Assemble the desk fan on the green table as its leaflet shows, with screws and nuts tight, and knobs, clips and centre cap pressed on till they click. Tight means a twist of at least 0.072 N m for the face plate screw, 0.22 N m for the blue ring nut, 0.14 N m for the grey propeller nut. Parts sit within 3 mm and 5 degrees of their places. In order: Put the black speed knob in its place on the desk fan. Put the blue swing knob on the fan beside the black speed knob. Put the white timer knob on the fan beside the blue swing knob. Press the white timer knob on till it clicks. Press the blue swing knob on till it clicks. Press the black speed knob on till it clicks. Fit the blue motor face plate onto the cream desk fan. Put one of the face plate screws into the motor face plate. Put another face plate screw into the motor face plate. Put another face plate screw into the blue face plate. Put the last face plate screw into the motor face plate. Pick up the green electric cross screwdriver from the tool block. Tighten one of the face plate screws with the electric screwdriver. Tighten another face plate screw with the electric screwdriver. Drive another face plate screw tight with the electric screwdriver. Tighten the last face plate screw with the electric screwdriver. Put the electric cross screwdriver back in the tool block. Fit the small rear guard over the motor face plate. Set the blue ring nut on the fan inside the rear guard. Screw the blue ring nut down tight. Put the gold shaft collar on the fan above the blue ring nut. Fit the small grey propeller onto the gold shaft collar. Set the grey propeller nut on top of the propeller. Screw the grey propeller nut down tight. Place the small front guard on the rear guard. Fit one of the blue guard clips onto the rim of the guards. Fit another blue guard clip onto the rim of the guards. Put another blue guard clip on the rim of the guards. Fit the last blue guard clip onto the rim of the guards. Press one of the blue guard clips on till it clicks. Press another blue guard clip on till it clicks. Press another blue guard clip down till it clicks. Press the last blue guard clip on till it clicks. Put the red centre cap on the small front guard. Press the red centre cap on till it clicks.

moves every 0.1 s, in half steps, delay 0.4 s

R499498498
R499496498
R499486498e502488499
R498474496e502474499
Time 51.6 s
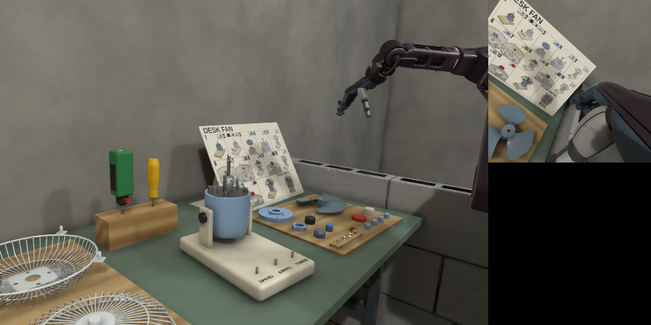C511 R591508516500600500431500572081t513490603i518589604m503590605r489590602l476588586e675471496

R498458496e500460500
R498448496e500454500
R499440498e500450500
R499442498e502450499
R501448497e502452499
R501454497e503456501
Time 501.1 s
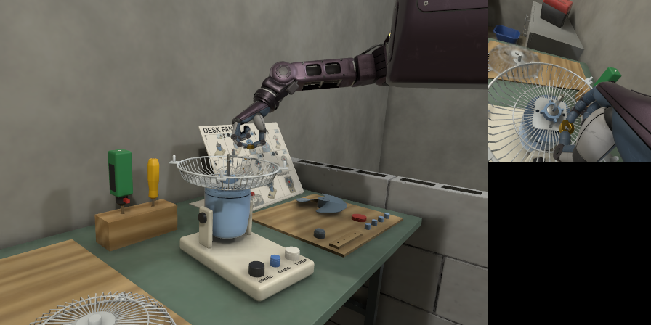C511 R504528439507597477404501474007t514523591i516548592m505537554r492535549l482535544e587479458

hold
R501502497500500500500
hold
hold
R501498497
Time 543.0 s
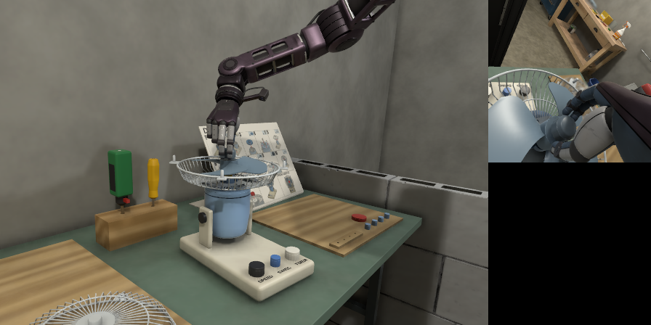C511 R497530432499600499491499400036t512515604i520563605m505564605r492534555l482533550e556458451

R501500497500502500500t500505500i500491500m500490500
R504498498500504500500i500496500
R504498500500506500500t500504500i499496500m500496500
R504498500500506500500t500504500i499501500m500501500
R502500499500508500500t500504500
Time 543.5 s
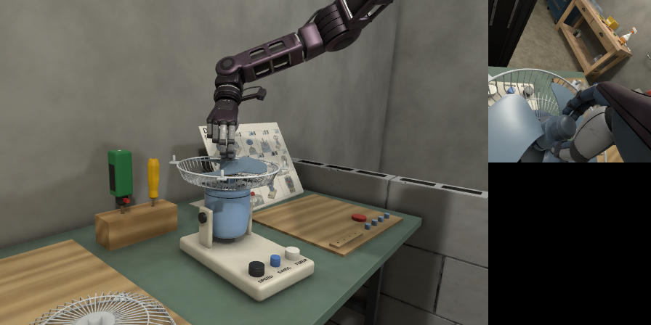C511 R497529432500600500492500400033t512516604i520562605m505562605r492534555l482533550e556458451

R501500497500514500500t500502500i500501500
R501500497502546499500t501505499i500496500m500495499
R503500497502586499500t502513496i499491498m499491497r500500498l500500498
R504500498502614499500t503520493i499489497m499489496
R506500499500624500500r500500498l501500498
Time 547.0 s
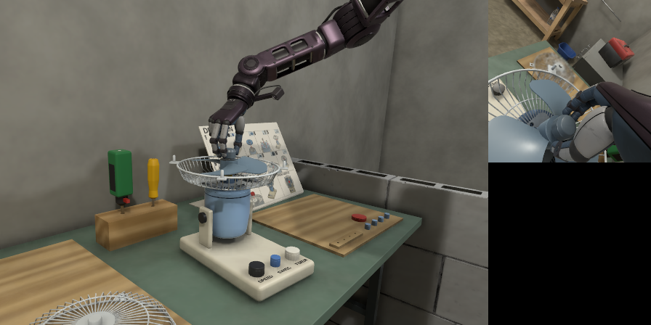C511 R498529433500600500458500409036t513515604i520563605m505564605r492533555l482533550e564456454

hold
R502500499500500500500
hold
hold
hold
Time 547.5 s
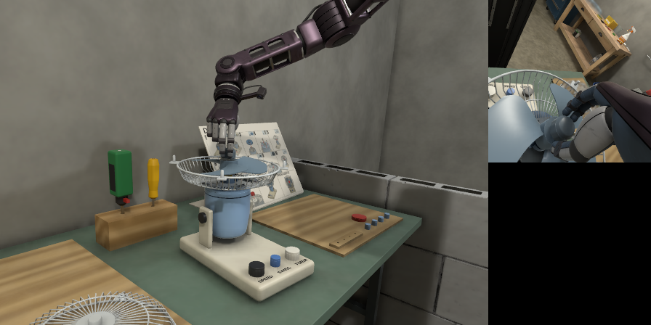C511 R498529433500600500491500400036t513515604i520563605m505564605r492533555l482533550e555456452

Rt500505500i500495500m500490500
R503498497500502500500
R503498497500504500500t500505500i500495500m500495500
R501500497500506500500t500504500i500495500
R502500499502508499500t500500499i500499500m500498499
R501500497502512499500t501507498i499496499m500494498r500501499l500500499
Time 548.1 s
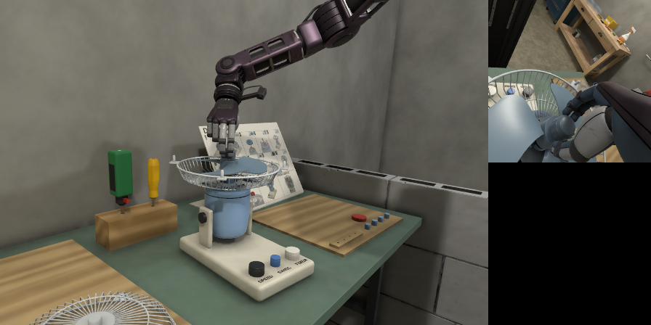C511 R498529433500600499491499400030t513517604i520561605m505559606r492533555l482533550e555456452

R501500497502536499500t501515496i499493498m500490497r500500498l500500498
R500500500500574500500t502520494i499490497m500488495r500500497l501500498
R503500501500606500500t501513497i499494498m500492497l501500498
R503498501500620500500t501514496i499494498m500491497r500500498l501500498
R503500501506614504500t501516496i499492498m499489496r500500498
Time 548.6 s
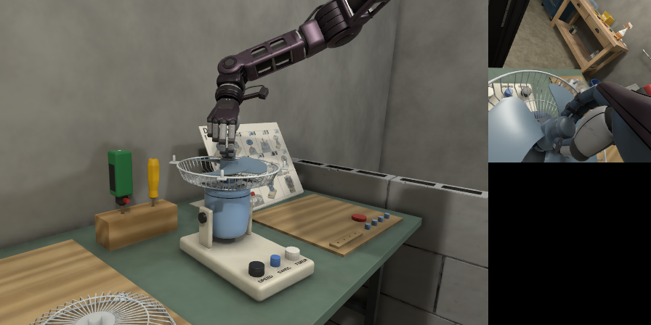C511 R498529432500600500484500401024t513521604i520557605m505557605r492534555l482533550e558456453

R508500492509602505500t502517495i499490498m499488496r500500498l500500498
R507500495511602506500t501517495r500500498l500500498
R503500497499628503500m500487495r500500498
R499498498493650503500r499500498l500500498
R499498498492652506500
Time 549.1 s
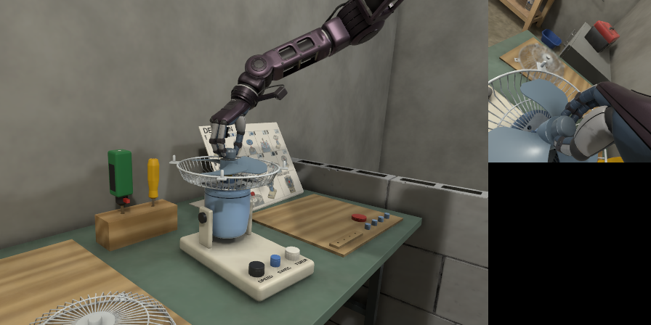C511 R498529433501600503417502445022t513522604i521557605m505557605r492533552l483533547e573451457

R501496497497614503500
R501498497501562502500t503517495i498491497r500501499l500501499
hold
hold
Rt502511497i498495498m500491496r500501499l500501499
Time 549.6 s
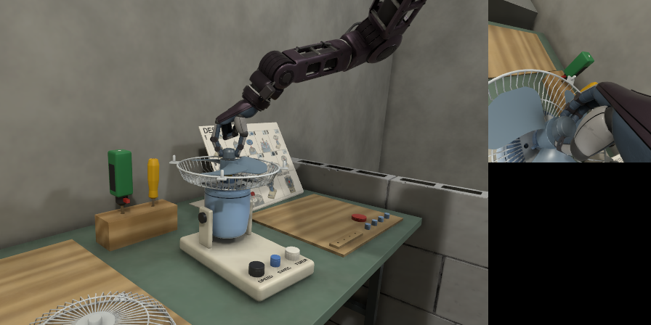C511 R498529432500600499409501542022t512523604i521556605m505557606r492533549l482533544e579468449

Rt501508498i499496499m500493498
R501498497500498500500t500503499i500498499m500498499l501500500
R501498497500496500500t500499500i501500500m500501500r500499501l500499501
R501500497500492500500t500497500i500503500m500503500
R501500497500484500500t500495500i500505500m500505500
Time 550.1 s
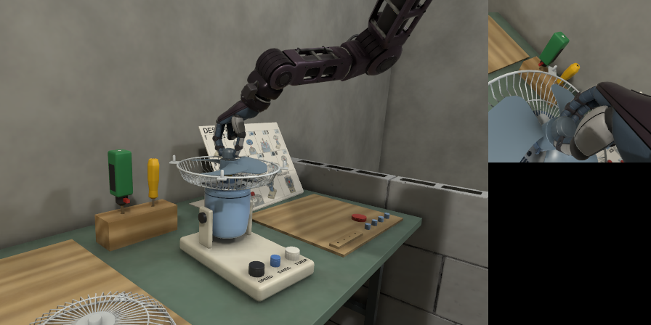C511 R498529432500600499418500557022t513522604i520557605m505557605r492534548l482535543e578470447

R501500497500448500500t499494500i499506500m500506500r500500503l500500501
R501500497500410500500t500496500i499504500r500499503l501499504
R502500499500392500500i499501500m500501499r500500505
R500498500500396500500
R500496500498406501500r500501503e463426535
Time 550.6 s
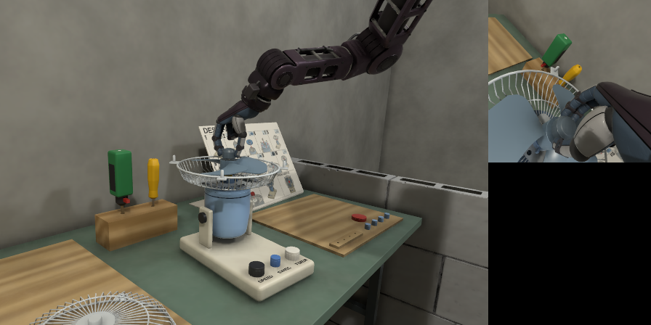C511 R498529432500600499414500550030t513518604i521561605m505561606r492534548l481534544e579468449

R498496501499418503500r500500502l500500501
R497498503499428503500l500500501
R499498503501432502500r500500501l500500502
R498498501500422500500
R498498496500406500500
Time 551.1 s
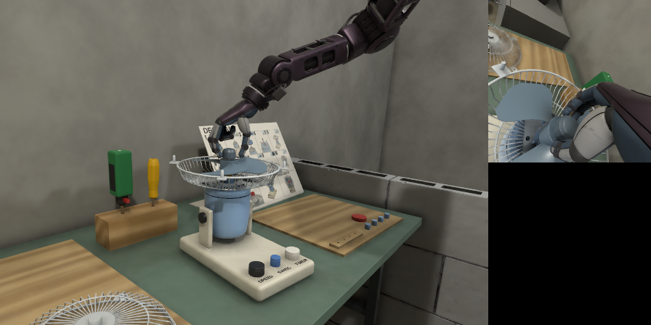C511 R499529432501600499404501473035t513515604i520563605m505563605r492534554l482533548e575452457

R498498494498392501500
R498498494498380501500
R498498496498398501500
R498496496500438500500
hold
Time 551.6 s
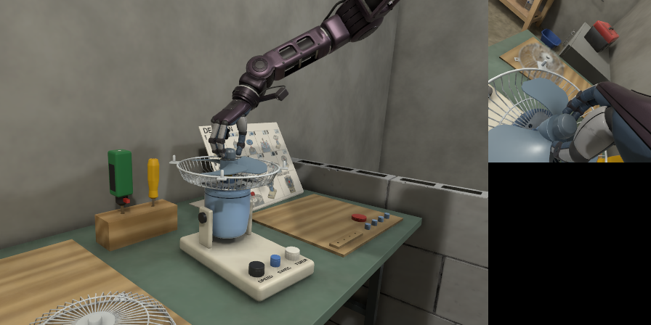C511 R499529433500600500440501420035t513515604i520563605m505563605r492534555l482533550e566453456

hold
R504500498
R502500499500500500500
hold
Rt500510500i500496500m500491500
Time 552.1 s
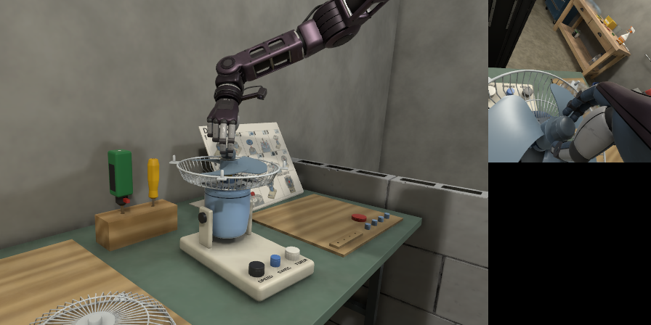C511 R498529433500600499492499400035t513515604i520563605m505563605r492534555l482533550e556456452

R498500496500504500500
Rt500504500i500496500m500496500
R500498500500506500500t500498500i500496500m500502500
R502498499502508499500i500496500m500503500
R502500499502512499500t500502500i500499500m500498500
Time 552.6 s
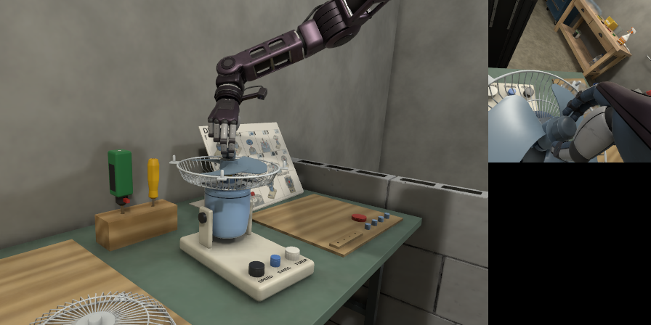C511 R498529433500600499492499400029t513519604i520561605m505560605r492534555l482533550e556456452

R501500497502532499500t501509498i500496499m500493498r500500499l500500499
R501500497500568500500t501517496i499492498m500490497r500500497l500500498
R502500499500602500500t502520494i499490497m500490496l501500498
R502500499500620500500l501501498
R503500501506616504500i498490497m499490497r500500498l501501498
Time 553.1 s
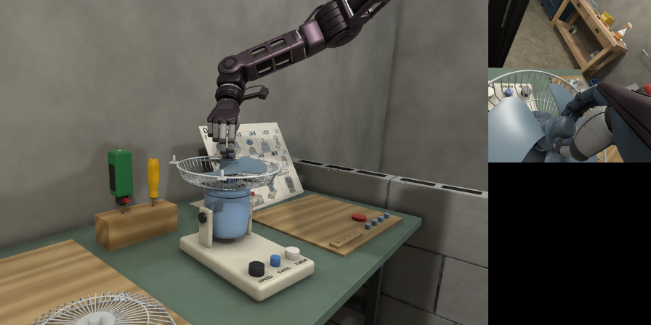C511 R498529433500600500484500401026t513521604i520559606m505559605r492534555l482533550e558456453

R505500491509602505500i498489497r500500498
R506502493510598504500r500500498l500500498
R500500496501622502500
R497498499492648501500m500489496r500500498l500500498
R497496499492654506500
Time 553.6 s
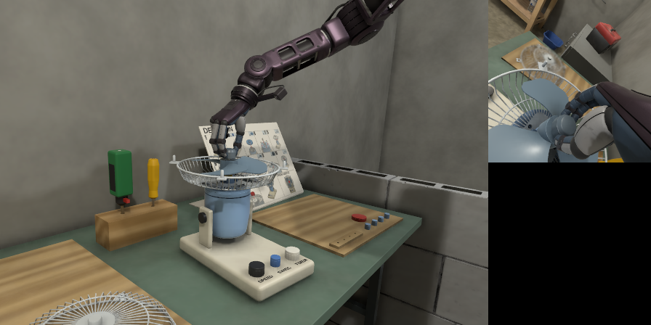C511 R498529433501600502417502444021t513524604i520559605m505558605r492534552l483534547e573451457

R497496499496622506500
R497498499501568502500t503518494r500501498l500501499
hold
hold
hold
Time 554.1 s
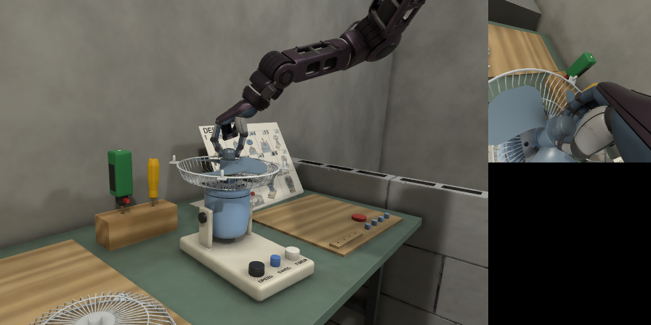C511 R498529432501600499408502540021t512524604i520558605m505557605r492534549l482534544e579468449

R499498498502498499500t502511497i499495499m500495498
R499498498500496500500t500501500i500499500m500499500
R499498498500492500500t500498500i500502500m500502500
R499498498500484500500t500496500i500504500m500504500
R499500498500448500500t500494500i500506500m500506500r500500502l500500501
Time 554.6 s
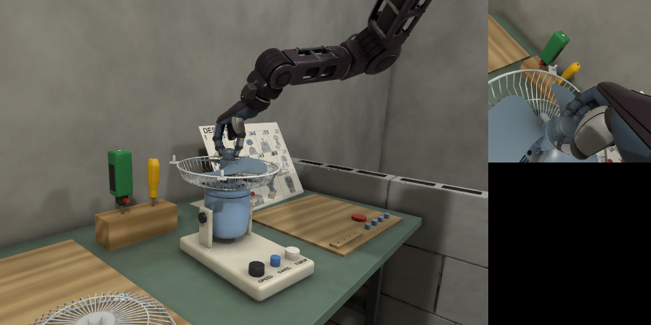C511 R498529432501600499418501557021t512523604i520557605m505556605r492534548l482535543e578470448

R501500497500410500500r500500503
R502500499499394503500i500502500r500499503l500499504e504428540
R502498499499398503500t500499500r500499505l500499503
R500498500498408501500
R498498501498420501500m501500500l500500501
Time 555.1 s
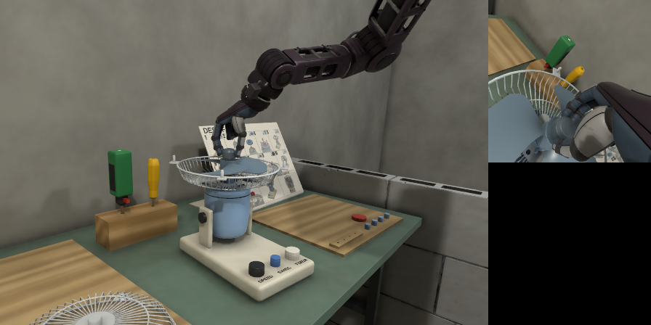C511 R498529432501600499407501537032t512517604i520562605m505561605r492534548l482535544e580465451

R496498502498430501500l501499502e454452515
R498498501499432503500r499500501
R498498501501424502500l500500501
R499498498498410501500r500500501l500500501e460518489
R498496494498396501500l500500501
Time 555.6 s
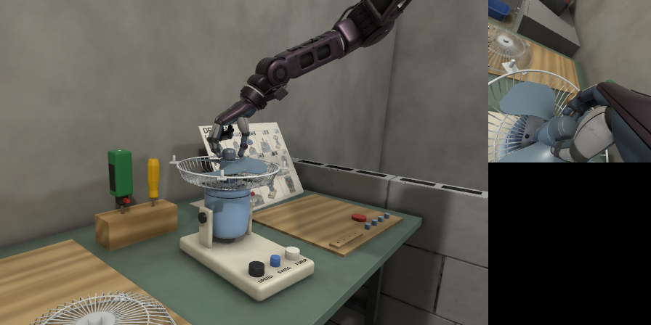C511 R498529433501600499407501463035t512515604i520563605m505563605r492533554l482534547e573450457

R498496494498386501500
R498498494498392501500l500500501
R498498496498430501500
R499498498500468500500
hold
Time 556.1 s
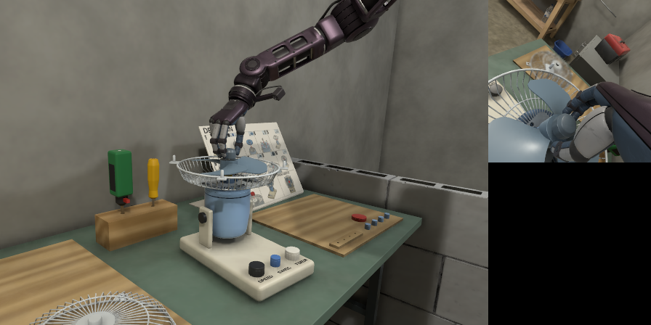C511 R498529433500600499453500412035t512515604i520563605m506563605r492533555l482533549e561453455

hold
hold
R500500496
Rt500505500i500492500m500495500
R502500495500502500500i500490500
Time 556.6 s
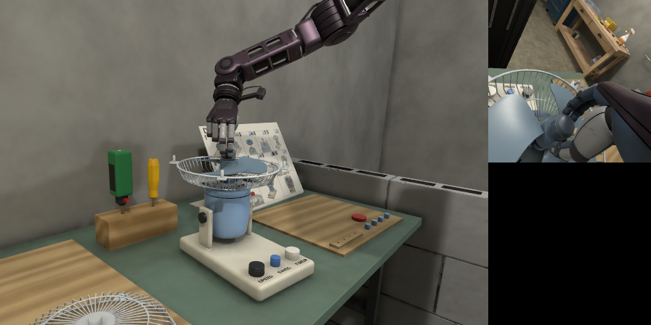C511 R498529433500600499492499400035t512515604i520563605m506563605r492533555l482533550e554455452

R502498495500504500500t500505500i500495500m500495500
R503498497500506500500t500504500i500501500m500495500
R501498497500508500500t500501500i500498500m500499500
R501500497500510500500t501507499i499494499m499497499r500501499l500500499
R501500497502526499500t502512497i499491498m499494497r500500498l500500498
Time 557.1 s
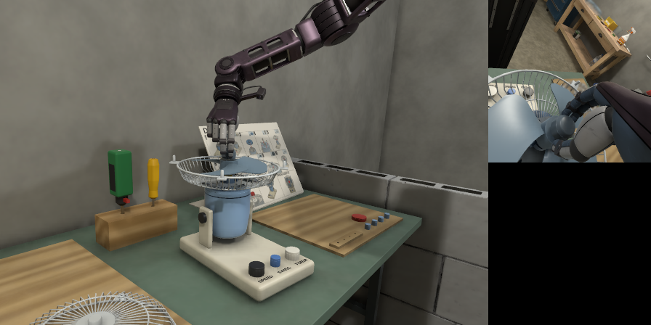C511 R498529433500600499491499400027t512519604i520558606m506559605r492533555l482533550e555455452

R502500499502562499500t502515496m499493497r500500497l501500498
R502500499502598499500t502515496i499491498m500492498l501500498
R502500499502618499500t502515496r500500498l501500498
R503500501505618502500t502517495i498490497m500491497r500500498l500500498
R507500491507600506500t502518494i498488496m500490496r500500498l500500498
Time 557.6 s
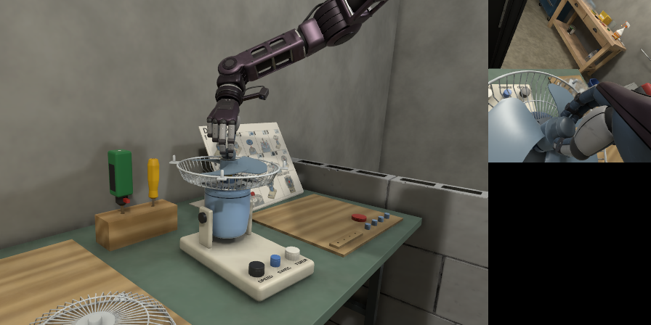C511 R498529432501600499478499402023t512521604i520556605m505557605r492534554l482533549e559454454

R512502486510592502500t502519494m499489496r500500498l500500498
R507502497510610502500r500500498
R500498500496646500500t506519494i498489497r499501498l500501498
R498496501491662504500m500487495
R497496499493638505500
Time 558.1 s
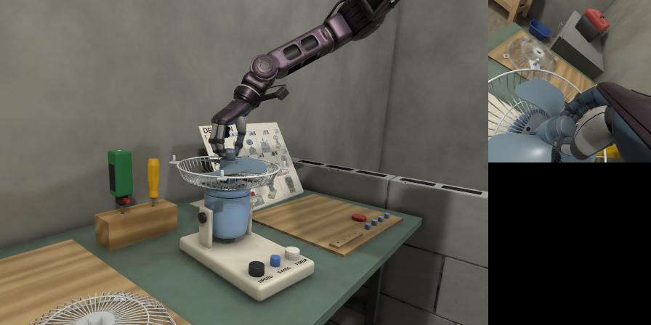C511 R498529432500600503412501452022t511522604i520556605m505557605r492533551l482533546e573450458

R499496498499580503500
R499496498503532501500m500489496r500501499l500501499
hold
Rt503516495i499491497m500492497
Rt502512497i499492498m500493498r500501499
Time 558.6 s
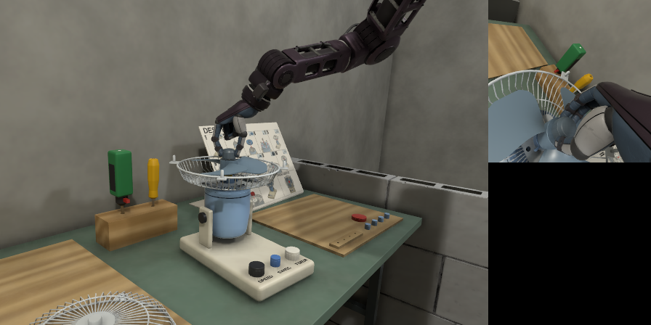C511 R498529432501600498414502551021t512522604i520556605m505557605r491534548l482534544e577468449

R500498496t501506499i499497499m500497499
R500498496500498500500t499500500i499500500m500501500r500500501
R500498496500494500500t500498500i500503500m500503500r500499501
R501498497500490500500t500496500i500504500m500504500
R501500497500460500500t501494500i500507500m500506500r500500502l500499501
R501502497500420500500t501495500i500505500m500504500r500500502l500498505
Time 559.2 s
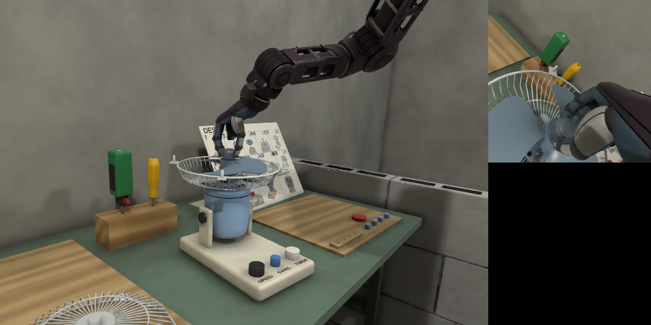C511 R498529432500600499418501557024t512521605i520556605m505557605r492535547l482535543e577468449

R502500499500396500500t500498500r500499505l500499504e508432538
R503498501498396501500r500499503
R500498500496404502500m501500500l500500501
R500498500497416503500r500500502l500500501e459432526
R498498501499428503500
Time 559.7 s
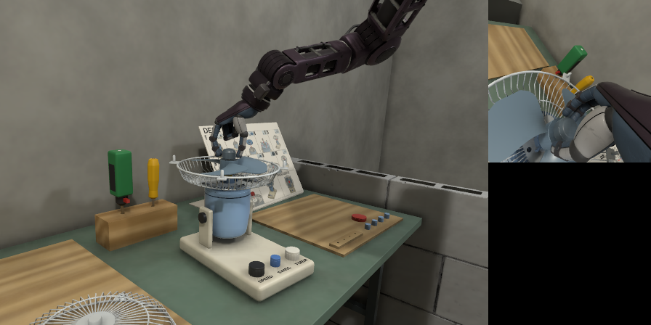C511 R498529431501600499401502517036t513515604i520563606m505563605r492534550l482533546e579461453

R500496504501436502500l501500501
R499498503500436500500r500500502l501500501
R500498500500420500500l500500501
R498498496499400503500l500500501
R498498494497384503500l500500501
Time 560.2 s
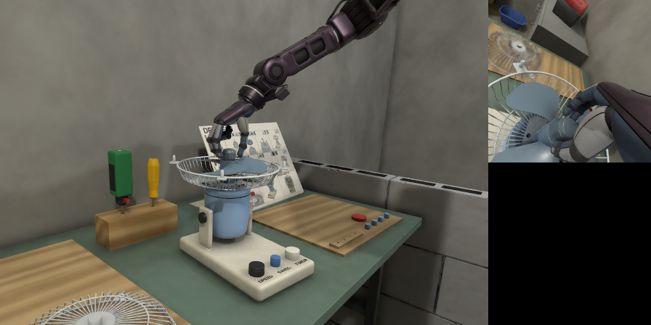C511 R498529432501600499412501453036t512515604i520563605m506563605r492534554l482533548e570448458

R498498494497380503500
R498498496498412501500
R499498498500454500500
R502498499
hold
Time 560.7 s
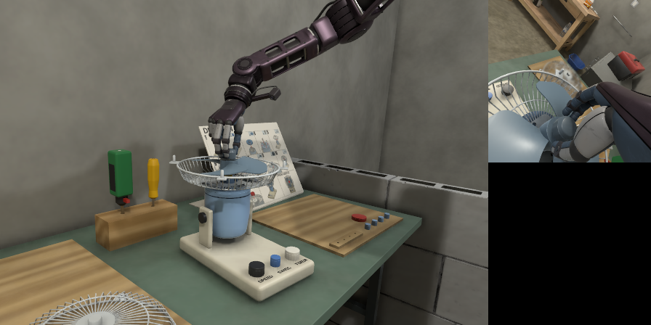C511 R498529432500600499472499404035t512515604i520563605m506563605r492534555l482533549e559454454

hold
hold
Rt500504500i500496500m500496500
R498500496500502500500t500505500i500494500m500495500
R499500498500504500500t500505500m500495500
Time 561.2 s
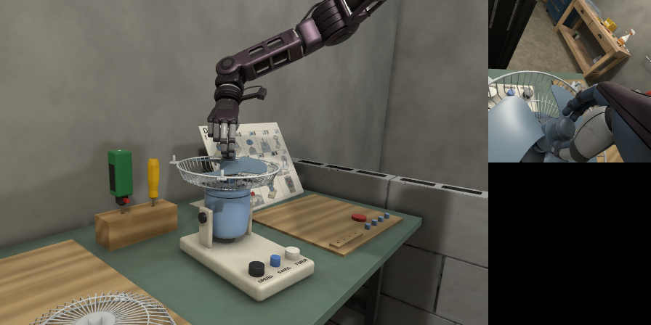C511 R498529433500600498492498400035t512515604i520563605m506563605r492534555l482533550e555455452

R499500498500506500500t500505500i500494500m500495500
R500498500502506499500t500504500i500497500m500495500
R502498499502508499500t500501499m500498499
R502498499500514500500t501510497i499494498m499496498r500500499l500500499
R502500499500546500500t502517495i498490497m499492496r500500497l500500498
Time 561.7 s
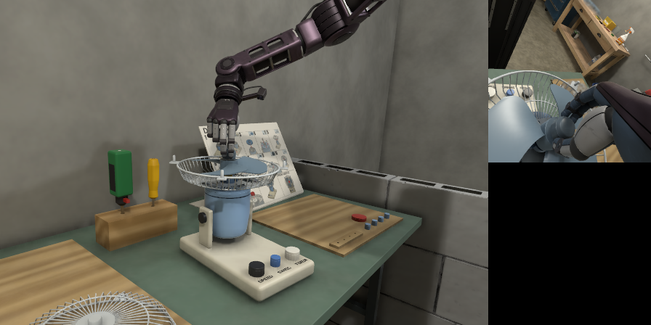C511 R498529432500600498490498401026t512520605i520558606m506558606r492534555l482533550e555455452

R502500499502586499500t503521494i498489497m499490496l501500498
R501498497502614499500t503519494i498489497l501501498
R502498499502622499500t503519494i498488496r500500498l501501498
R504500494507606506500r500500498
R510502483508594503500r500500498l500500498
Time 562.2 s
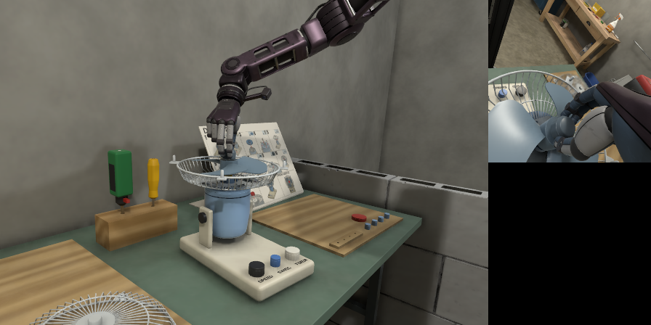C511 R498529433501600499462500407021t512523604i520557605m505556604r492534553l482533548e562454454

R507502491513598501500
R501500497501632497500i499488497r500500498l500500498
R496496500492660501500
R497496499492656508500t508518494m501490497r500501498l500500498
R497496497498604505500
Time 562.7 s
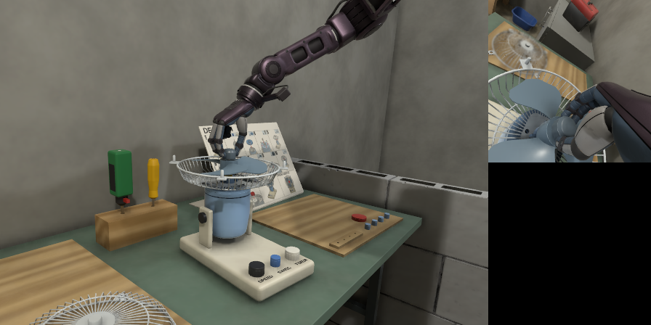C511 R498529432502600504406503465021t508524604i520557605m504557605r492534551l482534545e574451457

R497496497501548502500
hold
Rt506520494r499501499l500501500
hold
R498498494t503512497i498493498m500495498
